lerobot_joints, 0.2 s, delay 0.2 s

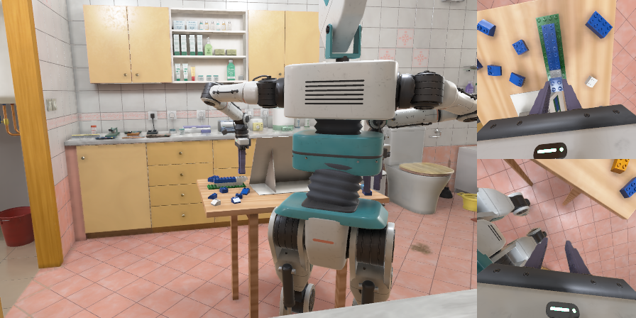R joints 78 33 -104 134 -112 83 48, 260 -100 105, 0 0 -100, 83 -55 0, 46. L joints 94 73 -119 79 96 -65 131, 434 531 84, 0 0 -100, 81 59 0, 30. Torso joints 384. Base. Camera -1100 -186 475, 88 42 -19, 43 -90 -1
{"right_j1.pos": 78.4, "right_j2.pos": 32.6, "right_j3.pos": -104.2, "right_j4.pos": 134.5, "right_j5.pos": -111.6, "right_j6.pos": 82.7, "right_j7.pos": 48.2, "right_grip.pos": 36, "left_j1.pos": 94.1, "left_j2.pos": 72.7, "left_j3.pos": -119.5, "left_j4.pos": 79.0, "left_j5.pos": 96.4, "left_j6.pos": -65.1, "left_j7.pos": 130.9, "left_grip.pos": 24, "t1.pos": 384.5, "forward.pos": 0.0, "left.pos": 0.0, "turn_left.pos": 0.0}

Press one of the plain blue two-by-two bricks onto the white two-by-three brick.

{"right_j1.pos": 78.4, "right_j2.pos": 32.6, "right_j3.pos": -104.2, "right_j4.pos": 134.4, "right_j5.pos": -111.6, "right_j6.pos": 82.7, "right_j7.pos": 48.1, "right_grip.pos": 36, "left_j1.pos": 93.4, "left_j2.pos": 72.3, "left_j3.pos": -119.4, "left_j4.pos": 78.4, "left_j5.pos": 96.7, "left_j6.pos": -64.5, "left_j7.pos": 131.0, "left_grip.pos": 16, "t1.pos": 384.5, "forward.pos": 0.1, "left.pos": 0.0, "turn_left.pos": 0.0}
